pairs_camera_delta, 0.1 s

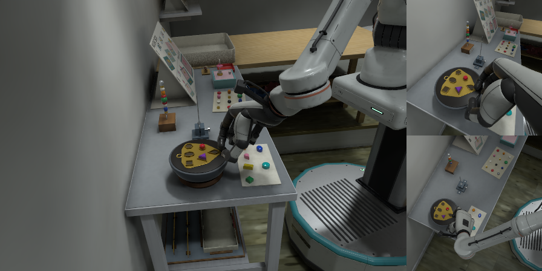R 52 48 763, -41 83 37, -14 -46 88, 13, tips 25 44 154, 23 95 161, 9 61 105, -14 57 94, -30 56 84. Base. Camera 540, -7 -84 -54

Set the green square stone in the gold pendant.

position x=+23 y=+11 z=-8 rotation rx=+1.9 ry=+13.4 rz=+5.7 grip=-2 thumb thumb_x=+0 thumb_y=+0 thumb_z=+0 index index_x=+1 index_y=-5 index_z=-5 middle middle_x=+0 middle_y=+0 middle_z=+0 ring ring_x=+0 ring_y=+0 ring_z=+0 little little_x=+0 little_y=+0 little_z=-1 | base forward=+0 left=+0 turn_left=+0.0
